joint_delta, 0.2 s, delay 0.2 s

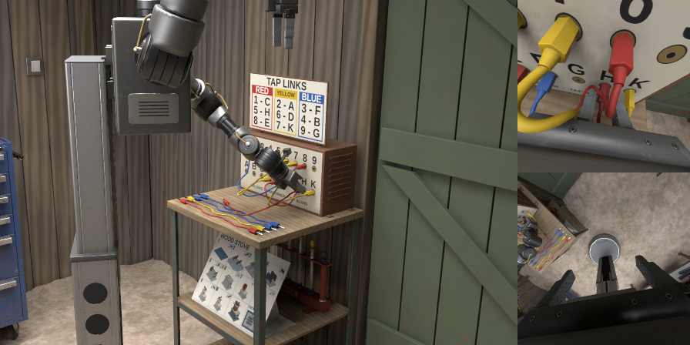R joints 161 9 -124 113 -40 57 -161, 380 -77 1443, 0 0 -100, 0 -100 0, 110. L joints 39 48 -84 85 7 -59 -79, 587 438 891, 67 38 -64, 49 -87 -1, 25. Torso joints 930. Base. Camera 1 -1576 1510, 20 94 -26, 98 -21 2

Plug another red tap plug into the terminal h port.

R501501501502500499502500 L501537483609528431487501 B500500500
